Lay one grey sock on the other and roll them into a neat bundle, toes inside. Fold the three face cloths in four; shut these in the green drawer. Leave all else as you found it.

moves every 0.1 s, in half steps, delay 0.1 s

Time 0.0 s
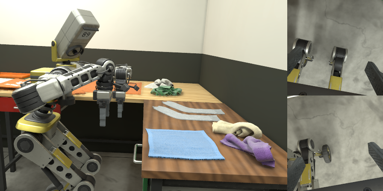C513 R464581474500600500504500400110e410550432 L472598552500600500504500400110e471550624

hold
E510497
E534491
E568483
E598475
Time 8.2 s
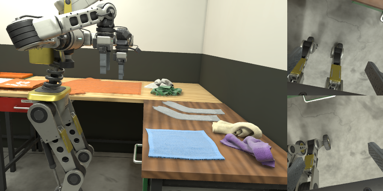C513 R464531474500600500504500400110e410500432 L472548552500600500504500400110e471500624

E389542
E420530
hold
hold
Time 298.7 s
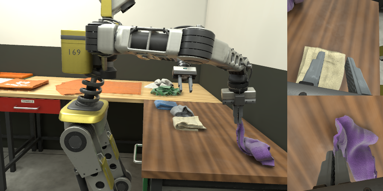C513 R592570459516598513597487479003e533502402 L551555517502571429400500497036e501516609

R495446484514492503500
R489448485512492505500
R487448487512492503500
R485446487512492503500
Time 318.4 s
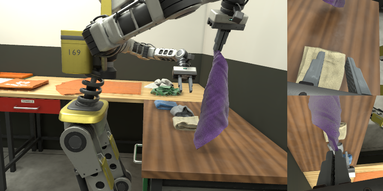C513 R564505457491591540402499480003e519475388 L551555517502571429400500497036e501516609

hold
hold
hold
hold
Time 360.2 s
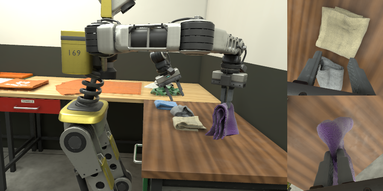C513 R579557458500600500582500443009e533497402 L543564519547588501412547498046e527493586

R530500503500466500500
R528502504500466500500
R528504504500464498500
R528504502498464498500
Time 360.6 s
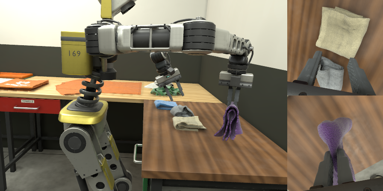C513 R585557459500600501594500465009e535497406 L543564519547588501412547498046e527493586

R526506502498466500500
R526508502500466500500
R526508504500466500500
R524506502500468500500
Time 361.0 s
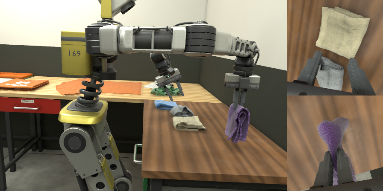C513 R591559460500600500600500490009e537498411 L543564519547588501412547498046e527493586

R514504501500480500500
hold
hold
hold
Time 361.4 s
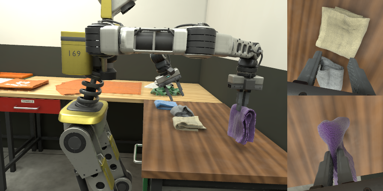C513 R593560460500600500600500502009e538500414 L543564519547588501412547498046e527493586

hold
hold
hold
hold
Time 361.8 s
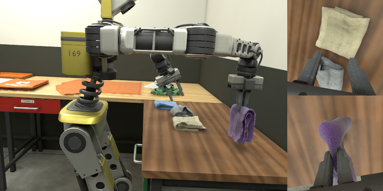C513 R593560460500600500600500502009e538500414 L543564519547588501412547498046e527493586

hold
hold
hold
hold
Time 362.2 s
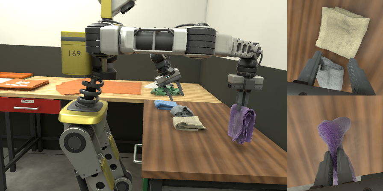C513 R593560460500600500600500502009e538500414 L543564519547588501412547498046e527493586

hold
R500500500500498500500
hold
hold
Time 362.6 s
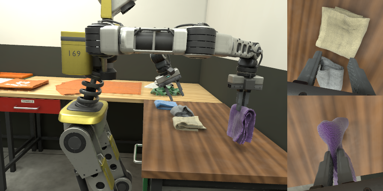C513 R593560460500600500600500502009e538500414 L543564519547588501412547498046e527493586

hold
hold
hold
hold
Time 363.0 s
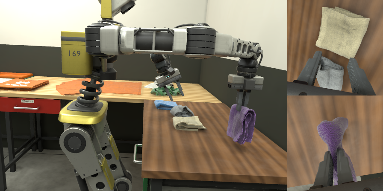C513 R593560460500600500600500502009e538500414 L543564519547588501412547498046e527493586

hold
hold
hold
hold
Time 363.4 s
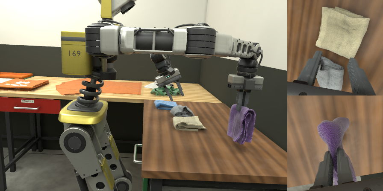C513 R593560460500600500600500502009e538500414 L543564519547588501412547498046e527493586

hold
hold
hold
hold
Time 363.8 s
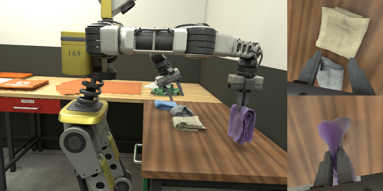C513 R593560460500600500600500502009e538500414 L543564519547588501412547498046e527493586

hold
R500502500500500498500
R500512500499500484500
R498524500501498470500
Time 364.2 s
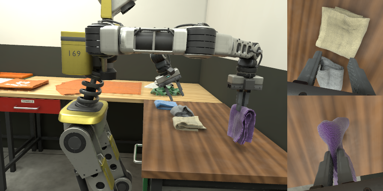C513 R594560460502600500600498502009e538500414 L543564519547588501412547498046e527493586

R494528499501498466500
R490528499501500468500
R484524501501500472500
R478522500502500474500
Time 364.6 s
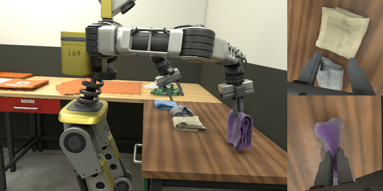C513 R592566460526597500597474502009e535501404 L543564519547588501412547498046e527493586

R472518499502500480500
R468512499501500486500
R468510499501500488500e488498479
R466508499499500490500
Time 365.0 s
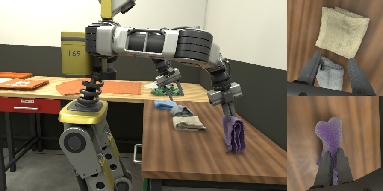C513 R585570460539592502592461502009e531503398 L543564519547588501412547498046e527493586

R464508499499500492500
R464510499501500492500
R464512499501500494500
R464512499499500494500
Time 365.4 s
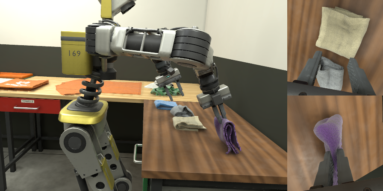C513 R577572460544590502590456502009e529503394 L543564519547588501412547498046e527493586

R466514499499500494500
R466518499501500494500
R468520499501500494500
R470520499501500494500
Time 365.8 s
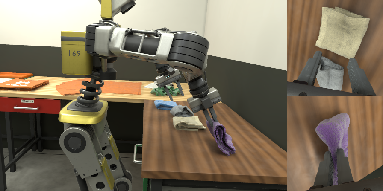C513 R570575460548588502588452502009e527506392 L543564519547588501412547498046e527493586

R470522499501500494500
R468522499499500494500
R468522499499500492500
R470522499501500492500e498512500
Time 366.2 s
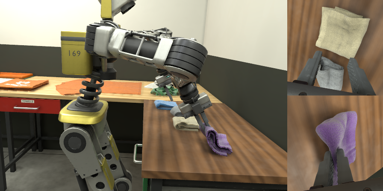C513 R563580459552585501585448502009e526510391 L543564519547588501412547498046e527493586

R470524499501500494500e498514500
R470522501501500494500
R468522499
R468522499501500494500
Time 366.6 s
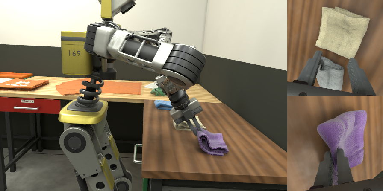C513 R556585459556583502583444502009e525514391 L543564519547588501412547498046e527493586

R470520499501500492500
R468518499501500492500
R468518499499500492500
R470516499499500492500
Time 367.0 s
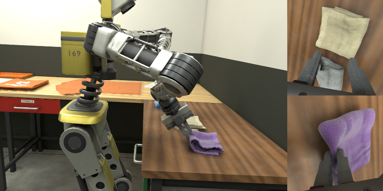C513 R549589459559580502580441502009e524519391 L543564519547588501412547498046e527493586

R482510498
R492504499
hold
hold
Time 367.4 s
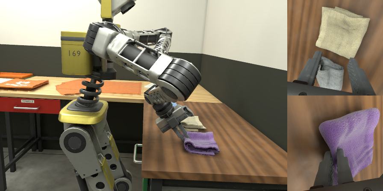C513 R545591459562579502579438502009e523523391 L543564519547588501412547498046e527493586

R508482499499500506500
R516466497501500514500
R518460496501500516500
R518460496499500516500e507450491
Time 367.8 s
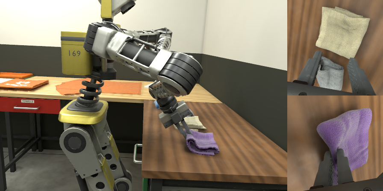C513 R547587459556583502583444502009e523519390 L543564519547588501412547498046e527493586

R518460496498500518500e505454492
R518462496500500520500e501458494
R520462496500500520500e499462492
R521462494500502520500e499466494
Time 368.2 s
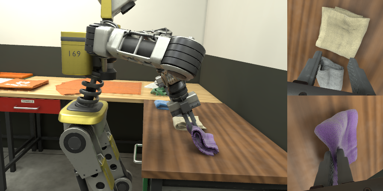C513 R551578458544590501590456502008e524509388 L543564519547588501412547498046e527493586

R521464494498500520500
R521462494498500518500
R521462494500500518500
R521464494500500520500
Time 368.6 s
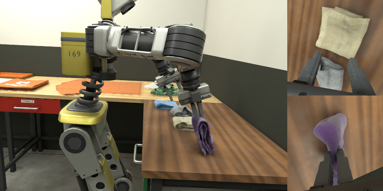C513 R556569456531595501595469502008e524502387 L543564519547588501412547498046e527493586

R521462494498500518500
R521460494498500518500
R519462492500500518500
R519462492500500518500
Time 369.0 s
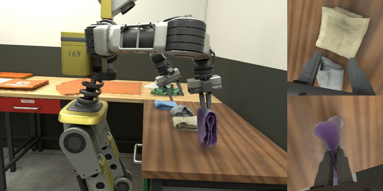C513 R561561455518598501598482502008e524498388 L543564519547588501412547498046e527493586

R517460491499502516500
R515458493499500516500
R515458493501500516500e507478513
R513462491501500514500
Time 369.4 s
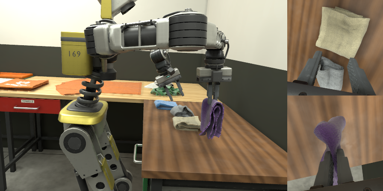C513 R565552453505600500600495502008e526494390 L543564519547588501412547498046e527493586

R507476495499500510500
hold
hold
R500500500
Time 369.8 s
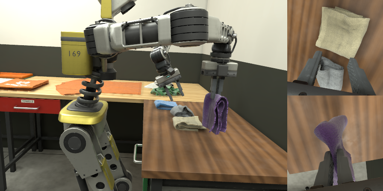C513 R566548452500600500600500502008e527492392 L543564519547588501412547498046e527493586

hold
B499500500
B494500500
B483500500
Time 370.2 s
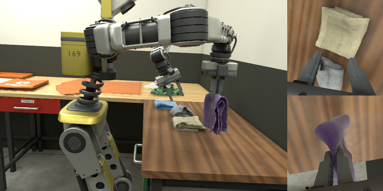C513 R566548452500600500600500502008e526492392 L542564519547588501412547498046e526493586

B470500500
B459500500
B450500500
B444500500
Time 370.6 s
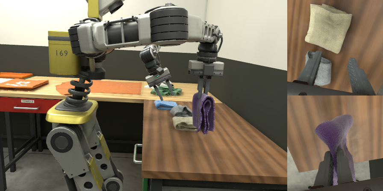C513 R551548452500600500600500502008e515492391 L528564518547588501412547498046e515493586

B439500500
B437500500
B437500500
B440500500
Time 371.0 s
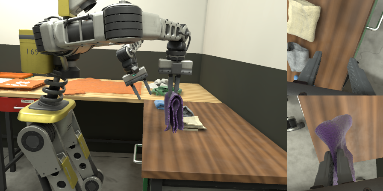C513 R524548451500600500600500502008e488492391 L501564518547588501412547498046e488493585

B445500500
B453500500
B462500500
B473500500
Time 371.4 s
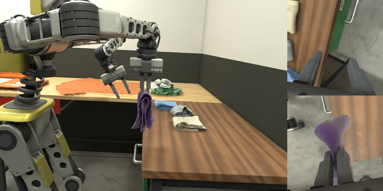C513 R501548451500600500600500502008e464492390 L477564517548588501412548498046e464493585

B485500500
hold
hold
hold
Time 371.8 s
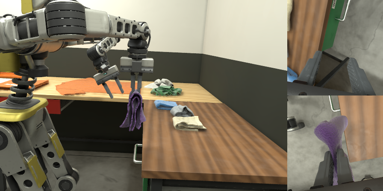C513 R495548451500600500600500502008e456492390 L472564517547588501412547498046e456493584

hold
hold
hold
hold
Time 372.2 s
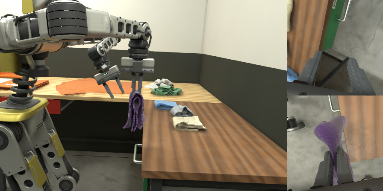C513 R495548451500600500600500502008e456492390 L472564517547588501412547498046e456493584

R500502500 L500502500
R500510500e500510500 L500510500e500510500
R500526500e500526500 L500526500e500526500
R500540500e500540500 L500540500e500540500
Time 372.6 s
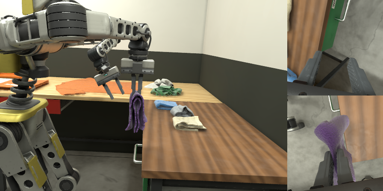C513 R495550451500600500600500502008e456492390 L472566517547588501412547498046e456494584

R500550500e500546500 L500550500e502548498
R500550500e500544500 L500550500e502548498
R500544500e500542500 L500544500e500542500
R500540500e500542500 L500540500e500540500
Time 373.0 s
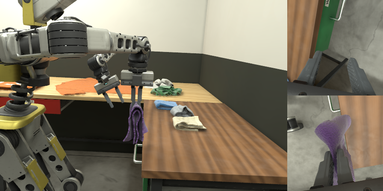C513 R495560451500600500600500502008e456502390 L472577517547588501412547498046e456504584

R498536500e500540500 L500536500e500538500
R498530500e500534500 L500530500e498532502
R500518500e498524500 L500518500e498522502
R500504500 L500504500
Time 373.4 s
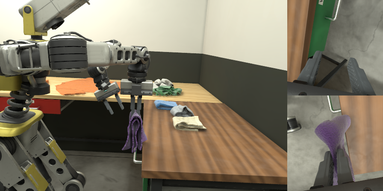C513 R495568451500600500600500502008e456510390 L472584517547588501412547498046e456512584

hold
hold
hold
hold
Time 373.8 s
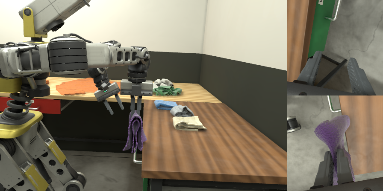C513 R495568451500600500600500502008e456511390 L472584517547588501412547498046e456513584

hold
hold
hold
hold
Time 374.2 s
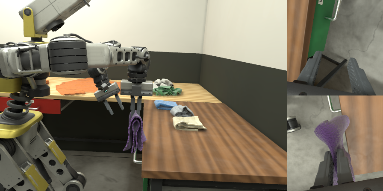C513 R495568451500600500600500502008e456512390 L472584517547588501412547498046e456513584

hold
hold
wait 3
L508514483500500496497
L515530467501500492500
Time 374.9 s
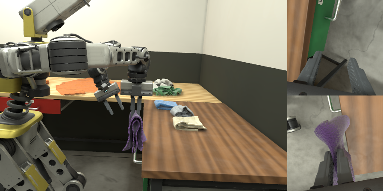C513 R495568451500600500600500502008e456512390 L472584517547588501412547498046e456513584

L518536461499500490500
L517534463499502488500
L515534463501502488500
L516534461501502490497
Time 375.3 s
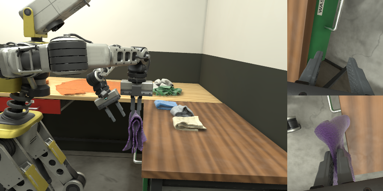C513 R495568451500600500600500502008e456512390 L476591510554584501416554499043e462519575

L518534461499500490500
R500500500 L517534463499500490500
L515534463499502490500
L515534463499502490497
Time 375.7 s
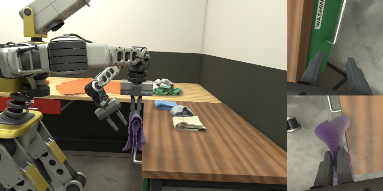C513 R495568451500600500600500502008e456512390 L479599501560580501420560499040e465527564

L517534465501500490500e506526454
L519534468501500490500e504524456
L522534474499502490500e501524468
L526538482499502492496
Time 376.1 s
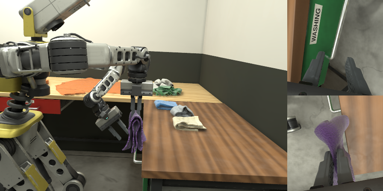C513 R495568451500600500600500502008e456511390 L483606493566575501425566500037e467533555

L531538489501500494500
L533538495500500496500
L534538497
L536538499500500498500
